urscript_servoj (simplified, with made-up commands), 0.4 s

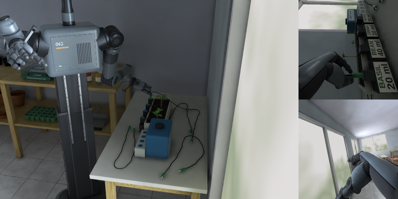R joints -52 100 77 138 -136 46 -56, 505 -208 671, 72 50 -47, 69 -58 44, 96, tips 17 -13 122, 29 106 123, 6 107 125, -18 107 121. L joints -17 -4 131 75 87 -98 -152, -162 554 139, 20 80 -57, -96 4 -28, 1, tips 17 -34 124, 24 -58 125, 6 -44 74, -13 -40 66. Torso joints 883. Base. Camera 1576 -242 997, -82 37 -43, 41 91 1
right: servoj([-0.9149, 1.7450, 1.3425, 2.4168, -2.3723, 0.8023, -0.9739])
right: rq_move(0)
right: set_thumb([0.017, -0.013, 0.122])
right: set_index([0.029, 0.106, 0.123])
right: set_middle([0.006, 0.107, 0.125])
right: set_ring([-0.018, 0.107, 0.121])
left: servoj([-0.2991, -0.0685, 2.2935, 1.3147, 1.5152, -1.7055, -2.6510])
left: rq_move(253)
left: set_thumb([0.017, -0.034, 0.124])
left: set_index([0.024, -0.058, 0.125])
left: set_middle([0.006, -0.044, 0.074])
left: set_ring([-0.013, -0.040, 0.066])
set_torso([0.883])
set_base([0.000, 0.000, 0.0000])

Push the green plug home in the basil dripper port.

right: servoj([-0.9147, 1.7464, 1.3432, 2.4145, -2.3701, 0.8015, -0.9756])
left: servoj([-0.2771, -0.0367, 2.3410, 1.2921, 1.4695, -1.7340, -2.6671])
left: rq_move(255)
left: set_thumb([0.017, -0.041, 0.124])
left: set_index([0.023, -0.049, 0.124])
left: set_middle([0.006, -0.044, 0.075])
left: set_ring([-0.014, -0.040, 0.066])
set_torso([0.882])
set_base([0.000, 0.000, 0.0006])
